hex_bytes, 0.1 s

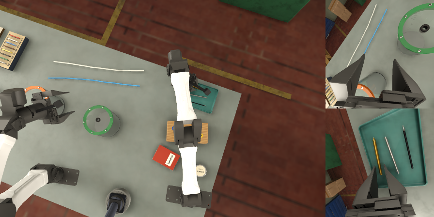R 157 976 291, 35 93 5, -39 19 -90, 22. L -369 820 181, 41 80 44, 19 40 -90, 75. Camera 997, 0 98 19, 100 0 0

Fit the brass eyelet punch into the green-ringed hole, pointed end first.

800800800800800800CB1800800800800800800000
